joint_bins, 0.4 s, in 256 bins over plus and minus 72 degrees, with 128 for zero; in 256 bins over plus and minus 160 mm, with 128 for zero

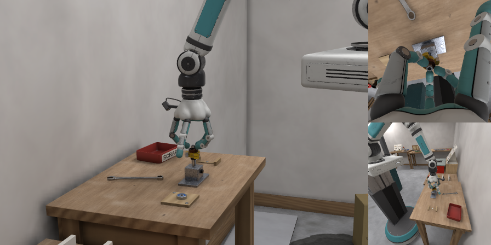R joints -26 47 108 1 25 167, 500 215 101, 0 0 -100, -79 -61 0, 19, tips 0 -17 132, 110 -36 132, 10 14 132, -10 14 132, -112 -36 129. Torso joints 876. Base. Camera -380 1311 498, 62 -75 -22, -77 -64 -2

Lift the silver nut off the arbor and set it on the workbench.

128 128 128 128 128 124 27 128 129 128 128 128 128 127 127 128 129 126 128 128 128 128 128 128 128 128
